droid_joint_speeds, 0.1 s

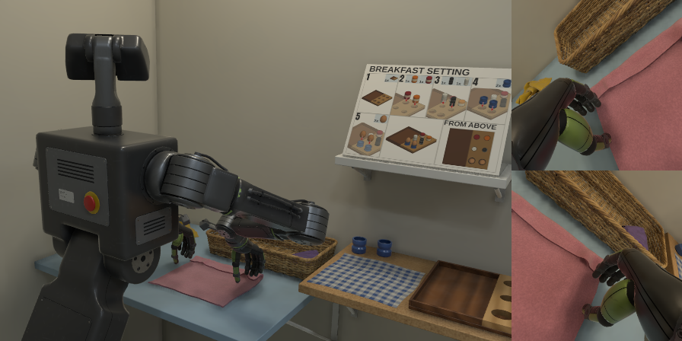R joints 63 31 -98 106 24 -71 88, 462 -69 47, -1 0 -100, 100 5 -1, 46, tips 15 16 124, 21 76 125, 4 77 125, -12 77 122, -28 79 110. L joints 73 46 -111 112 24 -61 93, 455 172 46, -2 0 -100, -100 0 2, 46, tips 15 -17 124, 21 -77 125, 4 -77 125, -12 -77 122, -28 -79 109. Torso joints 474. Base. Camera -708 -872 707, 81 53 -23, 55 -83 2

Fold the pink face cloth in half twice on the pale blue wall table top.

[-0.12, -0.05, -0.03, -0.16, -0.13, 0.11, 0.02, 0.53, 0.000, 0.000, 0.000, 0.000, 0.000, 0.000, 0.000, 0.000, 0.000, 0.000, 0.000, 0.000, 0.000, 0.000, 0.000, -0.17, -0.04, 0.01, -0.15, -0.15, 0.09, 0.10, 0.53, 0.000, 0.000, 0.000, 0.000, 0.000, 0.000, 0.000, 0.000, 0.000, 0.000, 0.000, 0.000, 0.000, 0.000, 0.000, 0.000, 0.000, 0.000, 0.00]
